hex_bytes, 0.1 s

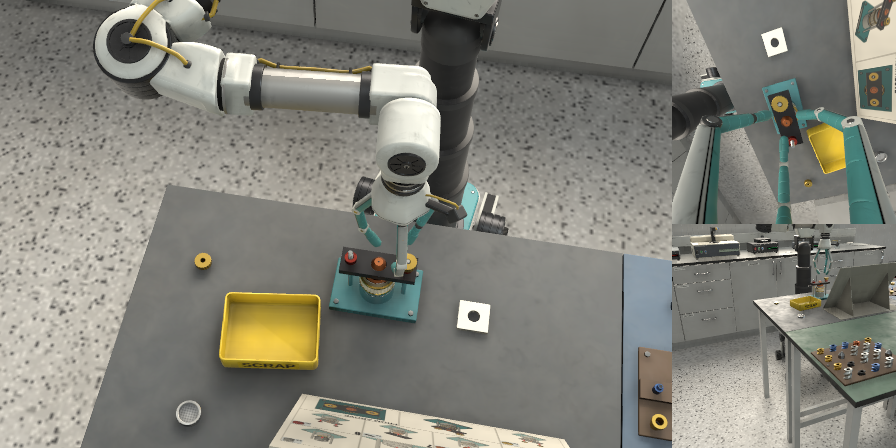R 80 1115 578, -1 100 0, -83 0 -55, 43, tips 0 -28 199, 24 14 199, -24 14 199. Base. Camera 2065, -1 87 49, 100 1 0

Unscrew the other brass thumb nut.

8057F0892801800825C0A80080E8007F48017FF80D7FD7FD800800800
